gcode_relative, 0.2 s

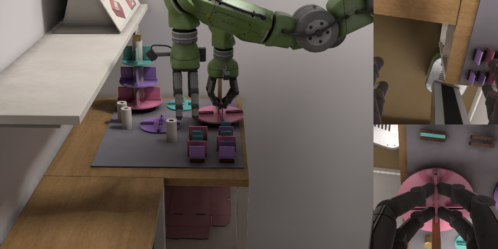R 422 -109 90, 3 -9 -100, 94 34 0, 0, tips 18 -7 146, 18 8 146, -18 8 146, -18 -7 146. L 431 301 232, 0 0 -100, 30 -95 0, 126, tips 18 74 147, 18 -74 147, -18 -74 147, -18 74 147. Base. Camera 88 1607 721, 23 -90 -37, -97 -25 -1

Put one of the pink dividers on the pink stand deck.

T1 G91 G1 X-0.2 Y-0.3 Z-1.7
